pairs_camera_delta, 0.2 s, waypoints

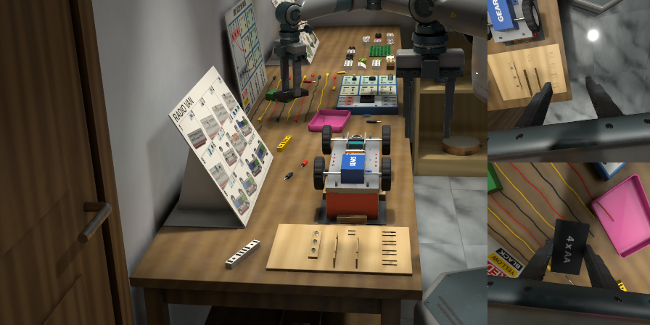R 160 -242 2434, 5 93 36, 49 29 -82, 58. L 375 -64 1477, 6 93 36, 98 1 -19, 65. Base. Camera 760, -6 -93 -36

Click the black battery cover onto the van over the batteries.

R: position x=+11 y=-4 z=-69 rotation rx=-1.4 ry=-20.8 rz=-8.7 grip=-10 | L: position x=-1 y=+0 z=+0 | base forward=+0 left=+0 turn_left=+0.0
